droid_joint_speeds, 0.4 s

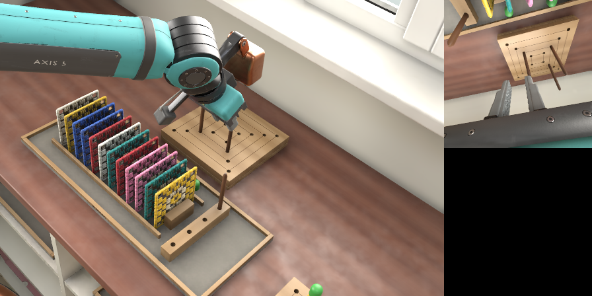R joints 37 -6 108 18 52 -35, 601 -334 970, 50 -7 -86, 15 99 1, 24. Camera -34 -667 1593, 64 33 -70, 55 -83 11

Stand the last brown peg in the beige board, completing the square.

[0.37, -0.10, 0.17, 0.19, 0.06, -0.45, 0.78]
